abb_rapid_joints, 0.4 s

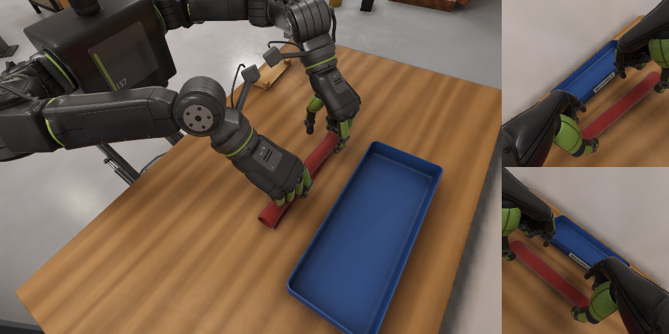R joints 112 21 -107 64 -84 56 -140, 658 -77 942, -2 14 -99, 99 15 1, 39, tips 15 9 124, 15 83 125, 6 43 74, -10 40 66, -21 39 60. L joints 95 19 -74 61 73 -72 33, 661 68 941, -3 -14 -99, -98 21 0, 37, tips 15 -11 124, 15 -83 125, 6 -43 74, -10 -40 66, -22 -40 59. Torso joints 254. Base. Camera 802 -306 1376, -41 42 -81, 79 61 -8
T_ROB_R: MoveAbsJ [112.2,20.5,-107.3,64.4,-83.8,56.1,-140.0], vmax, fine, tool0;
T_ROB_R: g_MoveTo 39.2;
T_ROB_R: Set_thumb [15.4,9.0,124.4];
T_ROB_R: Set_index [15.2,83.0,125.4];
T_ROB_R: Set_middle [5.8,43.4,74.2];
T_ROB_R: Set_ring [-10.0,39.9,66.4];
T_ROB_R: Set_little [-21.2,39.3,60.0];
T_ROB_L: MoveAbsJ [95.3,18.8,-73.9,61.0,73.1,-72.3,32.8], vmax, fine, tool0;
T_ROB_L: g_MoveTo 37.1;
T_ROB_L: Set_thumb [14.8,-10.8,124.3];
T_ROB_L: Set_index [15.2,-82.6,125.2];
T_ROB_L: Set_middle [6.2,-43.2,74.2];
T_ROB_L: Set_ring [-9.8,-40.4,65.7];
T_ROB_L: Set_little [-21.7,-39.6,59.1];
Set_torso [253.8];
Set_base [0.0,0.0,0.0];

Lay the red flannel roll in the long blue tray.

T_ROB_R: MoveAbsJ [109.9,21.3,-109.1,67.2,-86.8,52.6,-136.6], vmax, fine, tool0;
T_ROB_R: g_MoveTo 36.6;
T_ROB_R: Set_thumb [15.4,10.5,124.4];
T_ROB_R: Set_index [15.3,82.5,125.5];
T_ROB_R: Set_middle [6.0,43.4,74.7];
T_ROB_R: Set_ring [-10.0,40.0,65.5];
T_ROB_R: Set_little [-21.0,39.3,59.4];
T_ROB_L: MoveAbsJ [92.4,20.4,-76.3,64.1,72.0,-68.9,34.9], vmax, fine, tool0;
T_ROB_L: Set_thumb [14.9,-10.9,124.3];
T_ROB_L: Set_index [15.2,-82.8,125.2];
T_ROB_L: Set_middle [6.1,-43.4,73.6];
T_ROB_L: Set_ring [-9.8,-40.5,65.1];
T_ROB_L: Set_little [-21.6,-39.6,59.1];
Set_torso [255.2];
Set_base [0.1,0.0,0.0];
